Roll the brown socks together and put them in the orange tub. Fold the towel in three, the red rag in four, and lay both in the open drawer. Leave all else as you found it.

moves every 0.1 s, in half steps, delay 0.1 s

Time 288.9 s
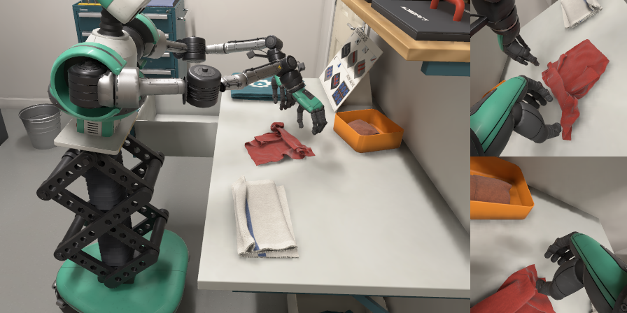C531 R566655560500600500586499448043t515518624i521575625m504575625r487576622l473577609e479605517 L544654603500600500464500593042t515482625i521425625m504424625r487424621l472422609e462621656

hold
R482504491500488500500t500499500i500501500m500501500r500501500l500502500e514504442 L511506480500502500500
R461508483500476500500e521510395 L525512459
R451512473500472500500 L530514447500502500500
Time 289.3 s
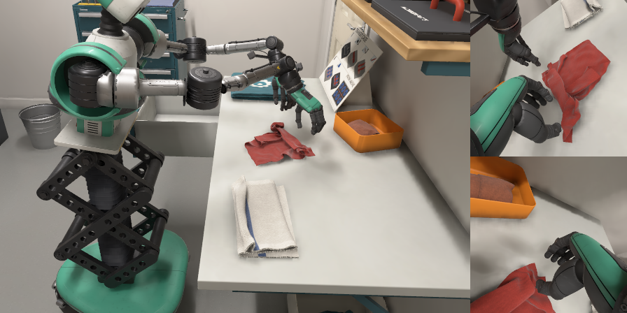C531 R564656560501600499588499453043t515518624i521576625m504576625r487576622l473578609e480605514 L545655601500600500465500593042t515482625i521425625m504424625r487425621l472422609e462621655

R445512472502468500500 L534514441502504498500
R431516468502458498500 L544520429500504498500
R415520465500448498500 L553524412500504500500
R407522459500444498500e472510371 L555528402500504500500
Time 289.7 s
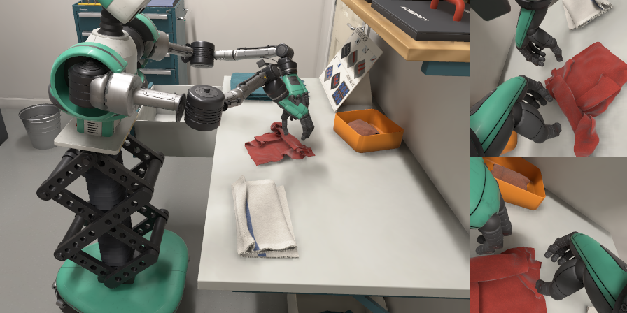C531 R552659554502600500597498478044t515517624i521576625m504576625r487577622l473579609e482609489 L553658587500600499467500594042t515482625i521425625m504424625r487425621l472422609e471622644

R407520459500444500500 L557526402500504498500
R413520461500446500500 L555524410500504498500
R421518466500450500500 L550522418500504498500
R447512478500468500500 L530514447502504498500
